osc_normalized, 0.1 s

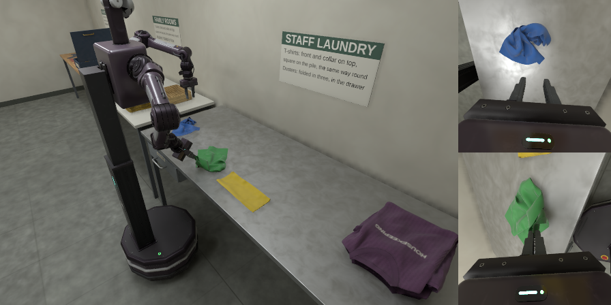R 224 -232 912, 62 15 -77, -75 -17 -64, 2. L 486 226 1065, 0 1 -100, 100 -2 0, 37. Base. Camera -302 -1340 1693, 48 69 -54, 81 -59 -4

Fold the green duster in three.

[0.046, 0.033, 0.073, -0.016, 0.059, -0.019, 0.93, 0.000, 0.000, 0.000, 0.000, 0.000, 0.000, 0.33, 0.000, 0.000, 0.000]
